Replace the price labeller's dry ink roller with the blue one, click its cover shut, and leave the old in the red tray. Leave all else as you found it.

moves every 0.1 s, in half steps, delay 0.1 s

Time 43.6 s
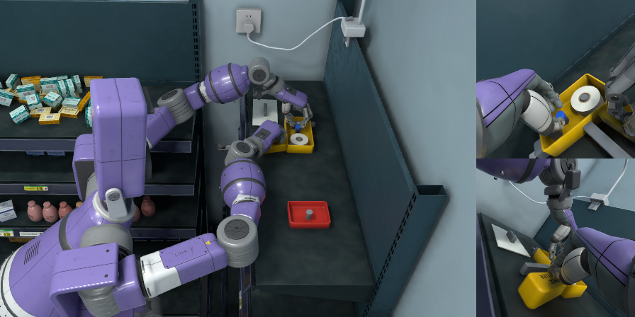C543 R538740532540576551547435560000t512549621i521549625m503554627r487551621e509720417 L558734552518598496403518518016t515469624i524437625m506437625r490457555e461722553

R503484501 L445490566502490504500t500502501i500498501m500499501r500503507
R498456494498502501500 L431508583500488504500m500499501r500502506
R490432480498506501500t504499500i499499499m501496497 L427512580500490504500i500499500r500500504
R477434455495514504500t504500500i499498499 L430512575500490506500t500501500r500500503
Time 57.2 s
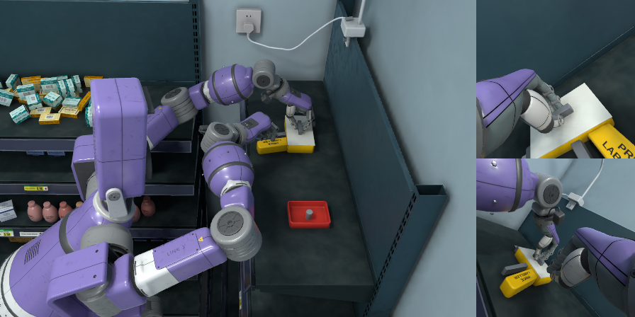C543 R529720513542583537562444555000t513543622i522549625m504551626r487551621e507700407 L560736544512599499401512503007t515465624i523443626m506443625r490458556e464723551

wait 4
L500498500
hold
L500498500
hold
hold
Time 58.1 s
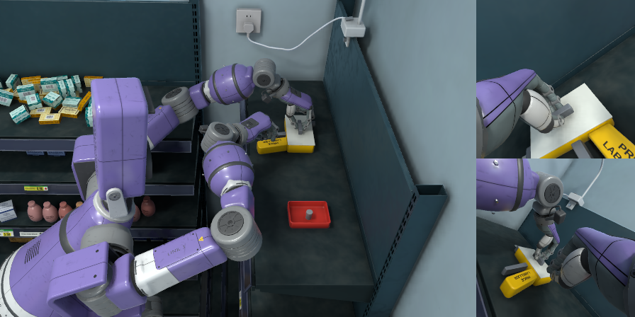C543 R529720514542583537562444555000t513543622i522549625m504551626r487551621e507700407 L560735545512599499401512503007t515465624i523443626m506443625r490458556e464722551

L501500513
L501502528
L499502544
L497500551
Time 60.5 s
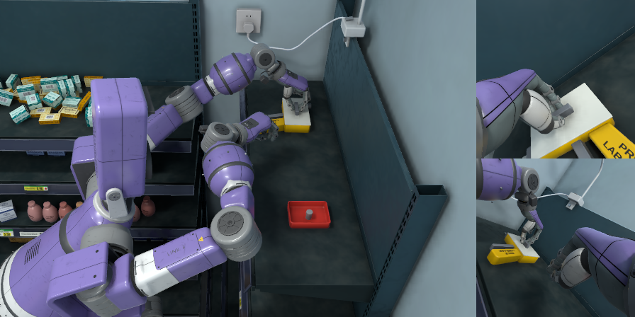C543 R529720513542583537562444555000t513543622i522549625m504551626r487551621e507700407 L560736570512599499401512503011t515467624i523441626m506441625r490457556e467719548

Lt500503500i500497500m500497500
Lt500510500i500491500m500491500r500502504
Lt500518500i500486500m500486500r500501505
Lt500520500i500488500r500501505
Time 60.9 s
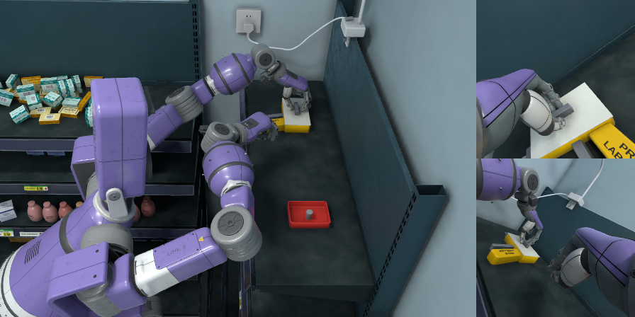C543 R529720513542583537562444555000t513543622i522549625m504551626r487551621e507700407 L560736570512599499401512503032t515477624i523430626m506430625r490458560e467719548

Lt500517500r500501505
Lt499511500r500501505
Lr500501504
L500504500
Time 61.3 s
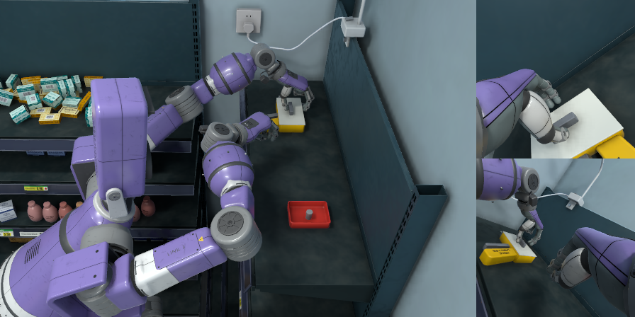C543 R529720513542583537562444555000t513543622i522549625m504551626r487551621e507700407 L560736570511599499401512503047t515488623i523426626m506426626r490460566e467719548

Lt500502501
Lt500501501
Lt500499501
Lt500499501
Lt500498501
Lt500497501
hold
L503500501t500496500
L503488501t500496500
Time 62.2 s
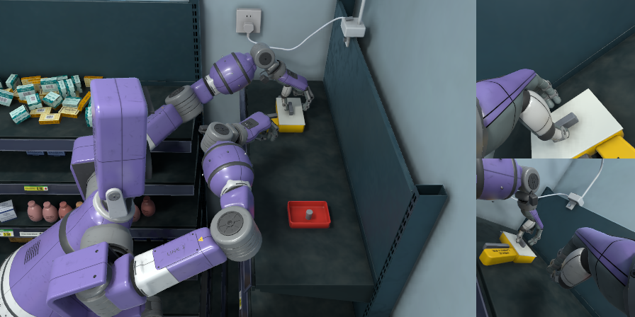C543 R529720513542583537562444555000t513543622i522549625m504551626r487551621e507700407 L559736570511599499401511503045t515486625i523426626m506426626r490460566e468719548

L498466501
L488440498
L472430496e488464503
L452432494t500498499e463474520
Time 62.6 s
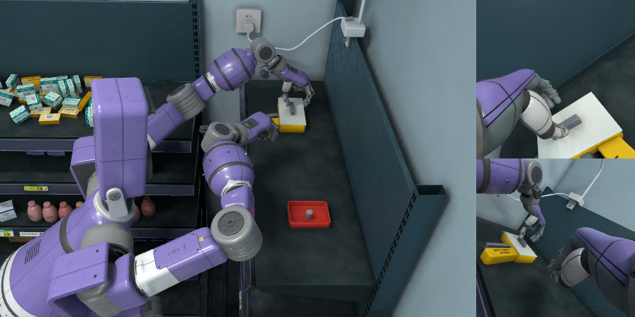C543 R529720513542583537562444555000t513543622i522549625m504551626r487551621e507700407 L557725570512599499401512503041t515482625i523426626m506426626r490460566e468713547

L438440496
L437446494
L448456494
L463470494
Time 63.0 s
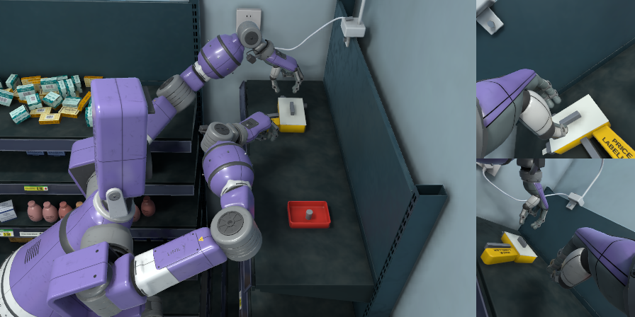C543 R529720514542583537562444555000t513543622i522549625m504551626r487551621e507700407 L546715569512599499401512503039t515480624i523426626m506426626r490460566e459711553

L477482497
hold
hold
hold
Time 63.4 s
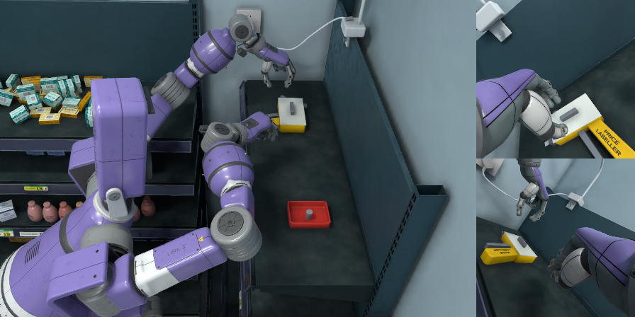C543 R529720514542583537562444555000t513543622i522549625m504551626r487551621e507700407 L542711568512599499401512503039t515480624i523426626m506426626r490460566e457711553

hold
Rt501500500r500501500
Rt500495501i501506502m500504500r500506501
Rt500485502i501515502m500510501r500513501
Rt500479502i501521501m499523502r500516500
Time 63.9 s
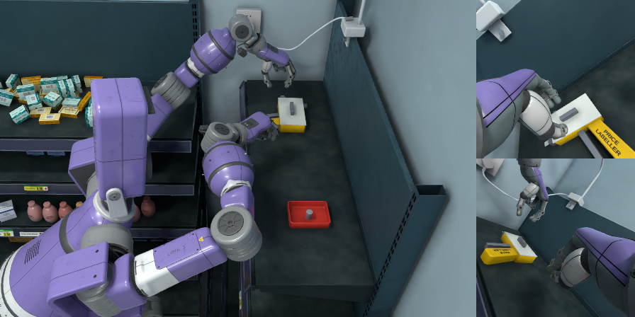C543 R529720514542583537562444555008t513534623i523557627m504558626r487560622e507700407 L542711568512599499401512503039t515480624i523426626m506426626r490460566e457711553

Rt501483501i500519500m500517500r500511499
Ri499514499r500510500
Ri499505498
Rt501499500
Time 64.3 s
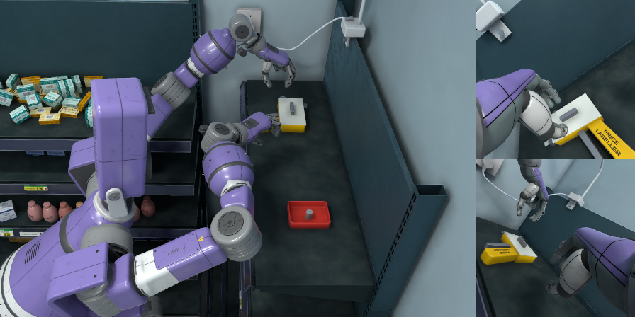C543 R529720514542583537562444555036t513521624i522573627m504572626r487571622e507700407 L542711568512599499401512503039t515480624i523426626m506426626r490460566e457711553

Ri499499499
hold
Rt501501501i499500500
hold
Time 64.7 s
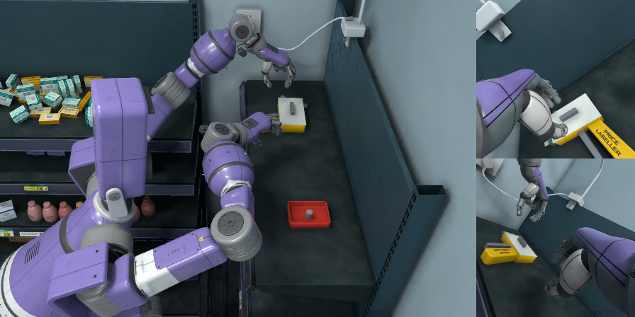C543 R529720514542583537562444555036t514521624i521572626m504572626r487572622e507700407 L542711568512599499401512503039t515480624i523426626m506426626r490460566e457711553

hold
hold
hold
hold
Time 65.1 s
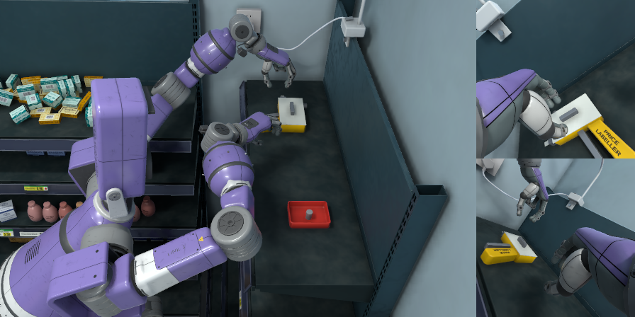C543 R529720514542583537562444555035t515522625i521572626m504572626r487572622e507700407 L542711568512599499401512503039t515480624i523426626m506426626r490460566e457711553

done
